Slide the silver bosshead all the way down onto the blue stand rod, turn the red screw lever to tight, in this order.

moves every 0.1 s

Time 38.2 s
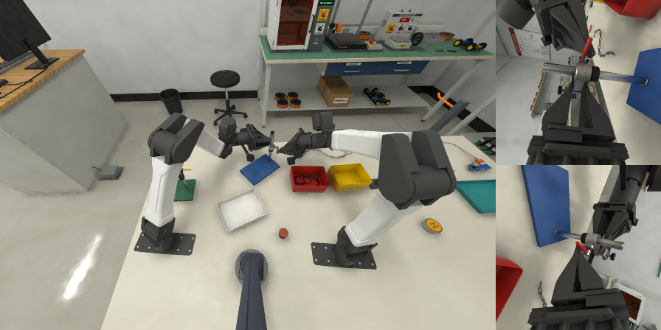C551 R526630375433558546449418528000 L524628387596507527493600500016

R486475487
R486476488
hold
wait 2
R494490495501496504500
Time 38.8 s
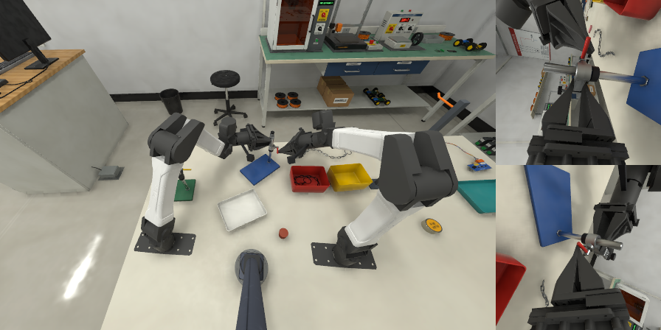C551 R526629375434560545448420530000 L524628387596507527493600500016

R503501498500499501500 L500504501498499501529
R517500496500500501500 L501503500499499501500
R529495493500499501527 L502501499500500500500
R541486492 L500500500
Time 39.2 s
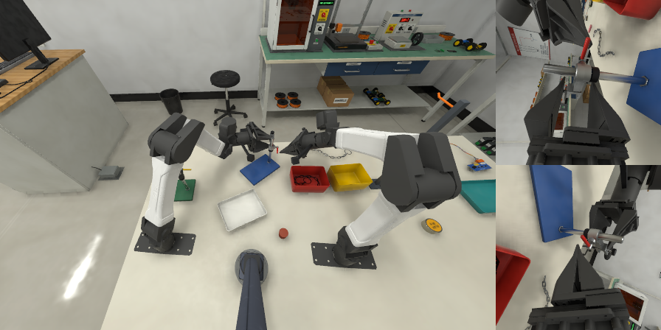C551 R532629374434559546448420529006 L524628387596507527493600500045

R544478491499500500539 L499500499500501500505
R539471493 L486499500
R531469494 L472496499500501500506
R518478497501499501500 L457490501
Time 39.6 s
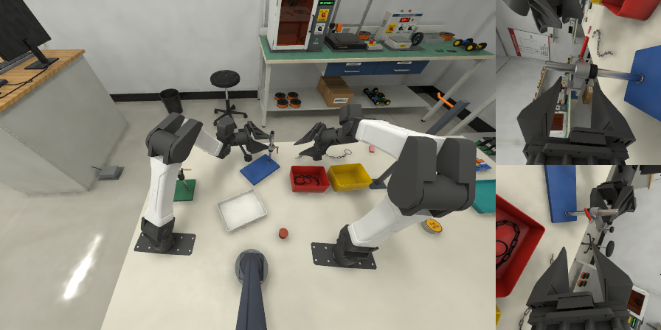C551 R547621372434560545448420531045 L519627387596507526492600499056

R508489498 L451483501501499500504
L455479501
L463479499
L477487499500501500500
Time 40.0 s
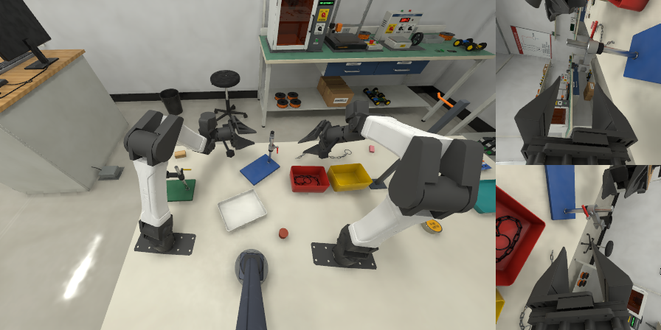C551 R549619371434560544448420531045 L503621388596507527493600500060

hold
hold
hold
hold
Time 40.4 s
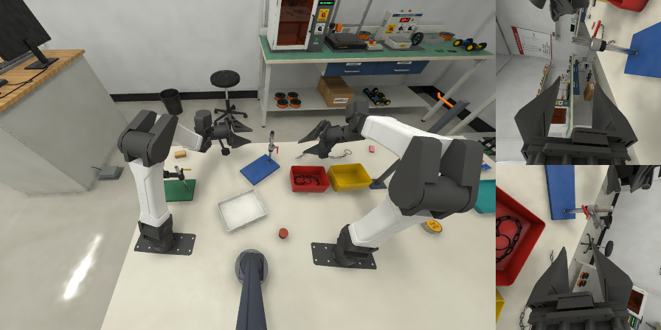C551 R549619371434560544448420531045 L501620387596507527493600500060

hold
hold
hold
hold
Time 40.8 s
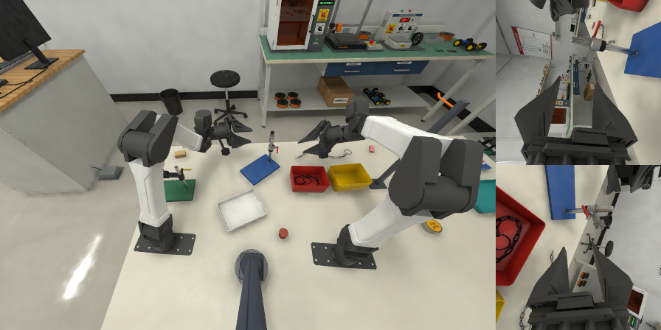C551 R549619371434560544448420531045 L501620388596507527493600500060

hold
hold
hold
hold
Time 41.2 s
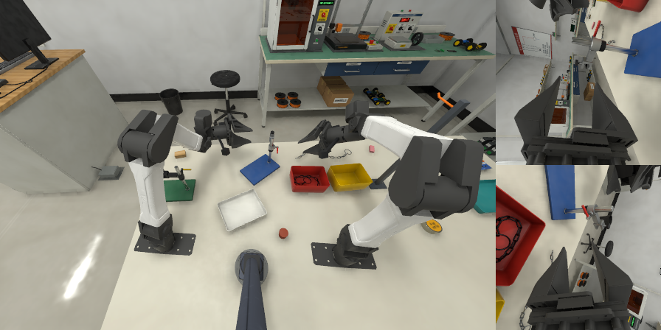C551 R549619371434560544448420531045 L501620388596507527493600500060

done
